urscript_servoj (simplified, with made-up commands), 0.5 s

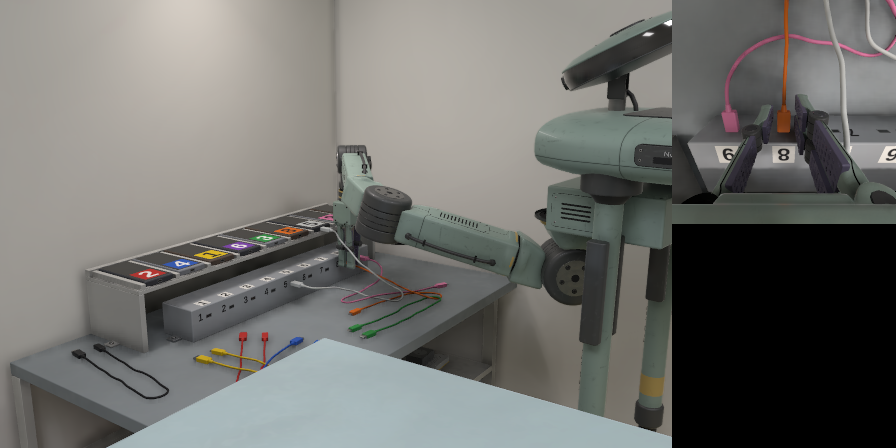R joints -39 105 85 81 -104 -97 -49, 802 -27 61, 1 1 -100, -10 99 1, 25. Torso joints 586. Base. Camera -376 1259 570, 67 -70 -23, -73 -69 -2
servoj([-0.6839, 1.8369, 1.4805, 1.4143, -1.8079, -1.6948, -0.8615])
rq_move(202)
set_torso([0.586])
set_base([0.000, 0.000, 0.0000])

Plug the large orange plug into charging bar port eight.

servoj([-0.6825, 1.9354, 1.3894, 1.3585, -1.8925, -1.8068, -0.8140])
